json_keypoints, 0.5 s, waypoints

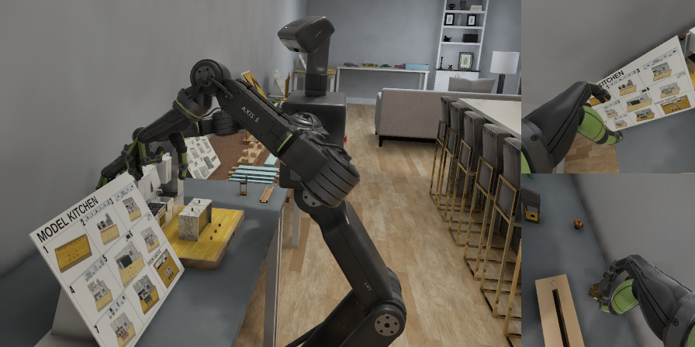R 680 -84 31, 1 0 -100, 73 69 1, 43, tips 15 18 124, 24 75 126, 6 76 125, -10 40 66, -22 39 59. L 303 503 308, -1 0 -100, -98 -18 1, 71, tips 15 -3 125, 24 -90 125, 6 -90 126, -10 -40 66, -22 -39 60. Base. Camera -43 1442 598, 14 -95 -28, -99 -16 4
{"right": {"points": [678.2, -84.8, 151.5, 656.9, -105.9, 31.1, 702.5, -62.9, 31.8], "thumb": [14.9, 17.7, 124.0], "index": [24.0, 75.2, 125.7], "middle": [6.2, 75.7, 125.3], "ring": [-9.8, 40.0, 65.8], "little": [-21.5, 39.4, 59.2]}, "left": {"points": [303.7, 503.0, 427.7, 257.7, 494.8, 308.0, 347.8, 510.8, 307.3], "thumb": [15.2, -3.5, 124.5], "index": [23.7, -89.7, 125.3], "middle": [6.1, -90.1, 125.5], "ring": [-9.8, -40.2, 65.8], "little": [-21.6, -38.8, 59.7]}, "base": [0.0, 0.0, 0.000]}

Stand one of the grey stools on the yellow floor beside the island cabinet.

{"right": {"points": [678.4, -85.0, 151.6, 663.3, -100.2, 31.3, 696.4, -69.0, 31.9], "thumb": [14.9, 24.9, 124.1], "index": [24.0, 63.5, 125.7], "middle": [6.1, 65.9, 125.3], "ring": [-9.8, 39.9, 65.3], "little": [-21.3, 39.5, 59.3]}, "left": {"points": [303.7, 502.9, 427.7, 257.5, 494.7, 308.1, 348.0, 510.8, 307.3], "thumb": [15.3, -3.6, 124.5], "index": [23.7, -89.9, 125.3], "middle": [6.0, -90.8, 125.4], "ring": [-9.9, -40.2, 65.3], "little": [-20.6, -38.6, 59.8]}, "base": [-0.2, -0.2, 0.000]}
